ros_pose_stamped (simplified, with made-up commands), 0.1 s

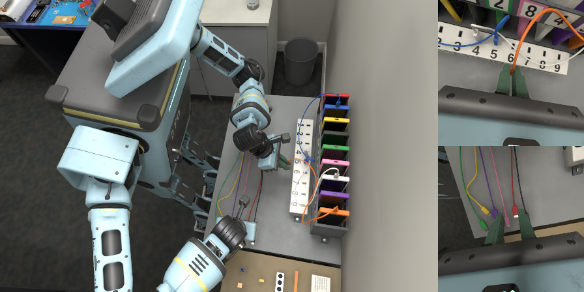R 305 -251 93, 1 34 -94, 100 0 1, 26. L 423 -27 85, 58 0 -82, 0 -100 -1, 6. Base. Camera 425 -454 1025, -23 44 -87, 97 20 -16
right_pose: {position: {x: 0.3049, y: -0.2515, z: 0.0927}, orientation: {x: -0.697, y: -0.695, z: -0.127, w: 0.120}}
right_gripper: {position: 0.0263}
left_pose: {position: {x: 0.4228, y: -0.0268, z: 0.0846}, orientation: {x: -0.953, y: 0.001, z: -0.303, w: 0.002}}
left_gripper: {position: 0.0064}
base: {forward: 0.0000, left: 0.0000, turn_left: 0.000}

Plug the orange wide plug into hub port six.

right_pose: {position: {x: 0.3050, y: -0.2511, z: 0.0926}, orientation: {x: -0.697, y: -0.696, z: -0.127, w: 0.120}}
left_pose: {position: {x: 0.4274, y: -0.0267, z: 0.0827}, orientation: {x: -0.953, y: 0.001, z: -0.303, w: 0.002}}
left_gripper: {position: 0.0000}
base: {forward: -0.0001, left: -0.0001, turn_left: 0.000}
